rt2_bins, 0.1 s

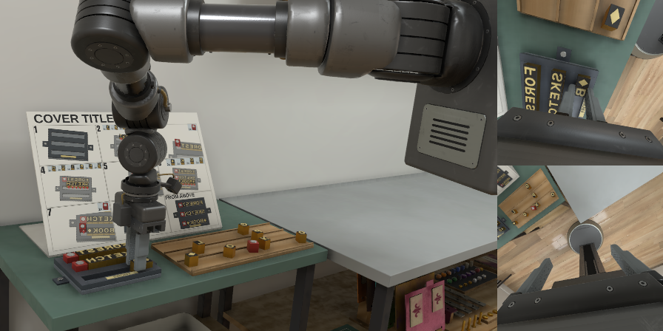R 317 8 451, 0 0 -100, 0 -100 0, 110. L 401 525 32, 0 1 -100, -95 -31 0, 20. Camera -509 710 430, 90 -39 -21, -37 -92 10

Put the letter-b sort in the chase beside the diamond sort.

0 128 128 128 128 128 128 0 128 127 128 128 128 128 186
